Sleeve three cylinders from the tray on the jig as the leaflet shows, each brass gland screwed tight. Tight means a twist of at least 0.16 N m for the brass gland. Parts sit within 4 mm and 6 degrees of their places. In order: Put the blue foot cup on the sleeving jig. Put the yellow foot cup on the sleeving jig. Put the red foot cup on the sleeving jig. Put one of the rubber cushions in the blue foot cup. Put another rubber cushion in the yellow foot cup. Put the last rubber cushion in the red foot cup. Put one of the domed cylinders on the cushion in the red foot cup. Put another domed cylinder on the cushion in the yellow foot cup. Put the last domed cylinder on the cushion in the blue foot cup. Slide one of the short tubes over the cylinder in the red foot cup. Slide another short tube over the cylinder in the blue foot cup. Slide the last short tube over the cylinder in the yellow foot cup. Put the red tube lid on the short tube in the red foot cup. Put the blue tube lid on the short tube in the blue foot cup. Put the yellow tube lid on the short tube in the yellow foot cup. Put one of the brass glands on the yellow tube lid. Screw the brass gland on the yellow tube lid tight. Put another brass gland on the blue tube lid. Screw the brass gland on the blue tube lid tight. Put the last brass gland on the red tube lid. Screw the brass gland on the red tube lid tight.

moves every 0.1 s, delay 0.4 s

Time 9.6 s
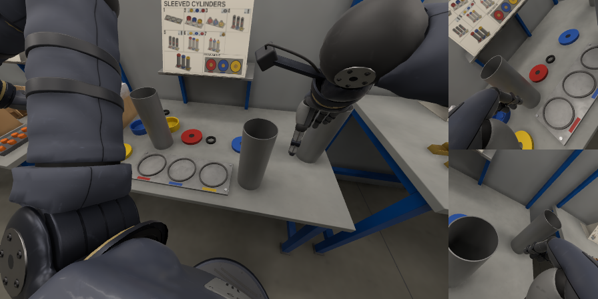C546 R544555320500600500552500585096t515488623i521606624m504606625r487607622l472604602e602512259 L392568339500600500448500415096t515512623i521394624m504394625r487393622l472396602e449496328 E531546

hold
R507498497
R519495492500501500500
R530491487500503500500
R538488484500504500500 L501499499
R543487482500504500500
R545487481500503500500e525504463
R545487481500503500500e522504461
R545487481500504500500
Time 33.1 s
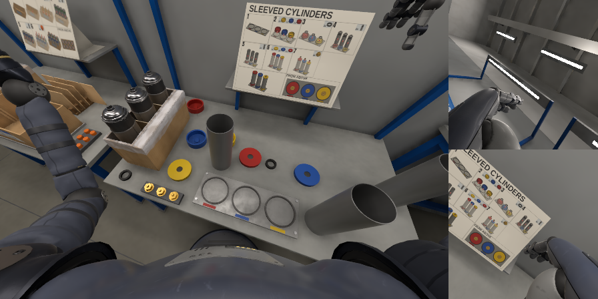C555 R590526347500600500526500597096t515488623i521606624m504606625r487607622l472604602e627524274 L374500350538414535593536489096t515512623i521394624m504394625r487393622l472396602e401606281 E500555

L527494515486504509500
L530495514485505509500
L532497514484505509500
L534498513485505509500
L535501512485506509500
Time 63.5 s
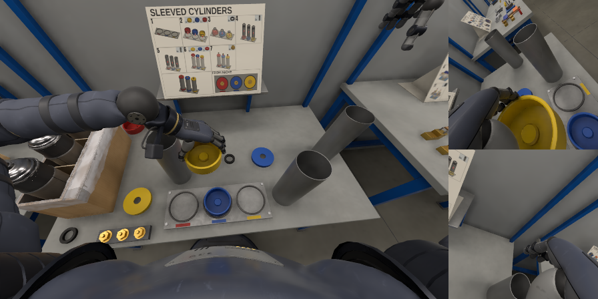C555 R590527347500600500526500597096t515488623i521606624m504606625r487607622l472604602e627524274 L484595316500600500404500474096t516517619i521390621m504392625r487395622l472397603e382548295 E500555

hold
Lt498495502i499506502m501509501r501502500
R499498498
hold
hold
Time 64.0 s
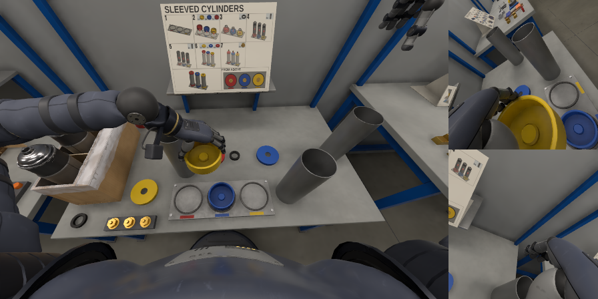C555 R590527347500600500526500597096t515488623i521606624m504606625r487607622l472604602e627524273 L483596316500600499404500474096t516517619i521390621m504392625r487395622l472397603e381548294 E500555

hold
L508509497
L517520496500499500500
L524529496
L529535496500499500500
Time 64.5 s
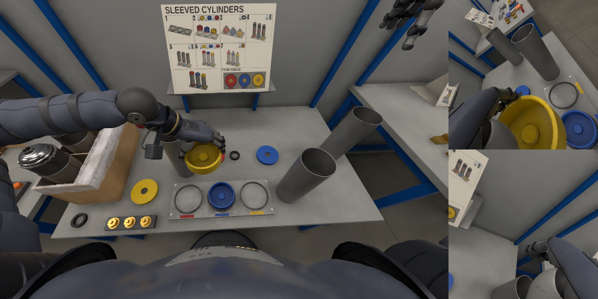C555 R590527347500600500526500597096t515488623i521606624m504606625r487607622l472604602e627524273 L483595316500600500404500474096t515518620i521390621m504392625r488396622l472397603e382548294 E500555

L532538495501498500500
L532538494
L532539493500499499500
L533539494500498499500
L533539495501498500500e534531510
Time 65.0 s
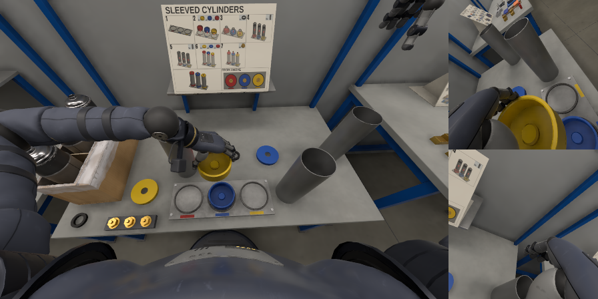C555 R590527347500600500526500597096t515488623i521606624m504606625r487607622l472604602e627524274 L495610314500600499404500472096t515518620i521390621m504392625r488396622l472397603e394558305 E500555

L532539495501498500500e534530506
L532539494
L532539494501499500500
L531538495501498500500
L529535496
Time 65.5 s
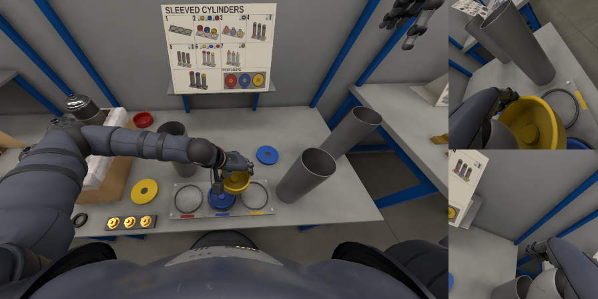C555 R590526347500600500526500597096t515488623i521606624m504606625r487607622l472604602e627524274 L514632311500600500405500469096t515518620i521390621m504392625r488396622l472397603e413575311 E500555

L524530496500499499500
L518523497500499499500
L509512498
L503503499
hold
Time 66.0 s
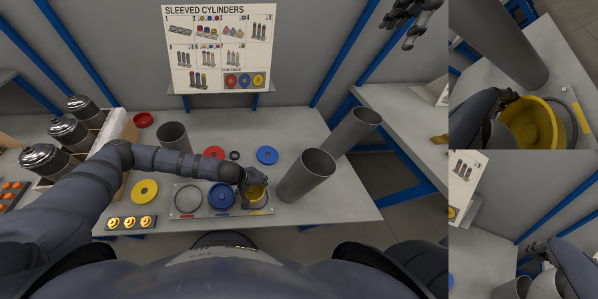C555 R590527347500600500526500597096t515488623i521606624m504606625r487607622l472604602e627524274 L531653308500600500406500467096t515518620i521390621m504392625r488396622l472397603e430591309 E500555

hold
L500504501e501499501
L500510502
L500511501
L499509500
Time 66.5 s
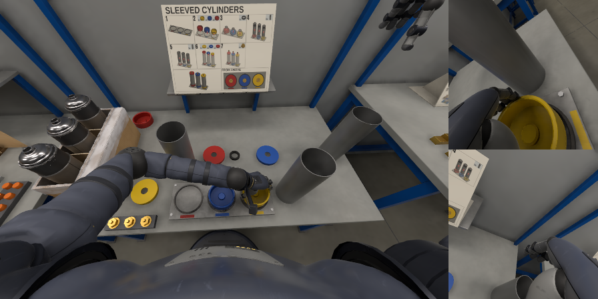C555 R590527347500600500526500597096t515488623i521606624m504606625r487607622l472604602e627524274 L535658308500600500406500466096t515518620i521390621m504392625r488396622l472397603e433594308 E500555

L499506499
L500505500
L500503500
hold
hold
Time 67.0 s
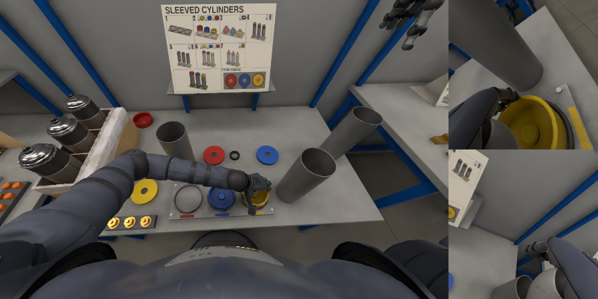C555 R590526347500600500526500597096t515488623i521606624m504606625r487607622l472604602e627524274 L534663308500600500406500466096t515518620i521390621m504392625r488396622l472397603e433596307 E500555

L499501500t499495501i499504502m501506501r500502501
Lt500498500i500501500m500502500r500501500
Lt500501500i500500499m500499500r500499500
Lt500503499i500499499m500498499r500498499l500498499
L500500500t498504498i500497498m500497498r500496499l500497498
Lt504505497i500496497m500496497r500495498l500496497
Lt499508495i500490493m500489492r500488493l500488491
Lt500506496i500492495
Lt496503498i500495498r500492494
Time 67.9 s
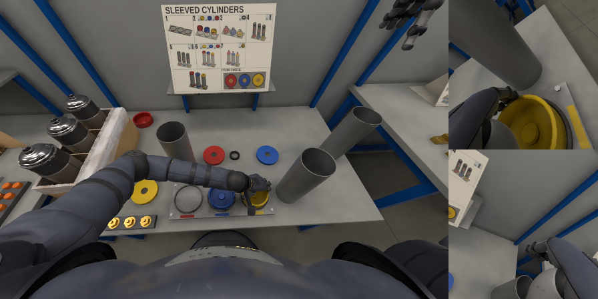C555 R590526347500600500526500597096t515488623i521606624m504606625r487607622l472604602e627524274 L534664308500600500406500466096t515521619i521387619m504389624r488393621l472395602e433596306 E500555

Lt499500499r500494496l499495495
L500498500
L500489500500500501500t501500499
L500477500
L500466500
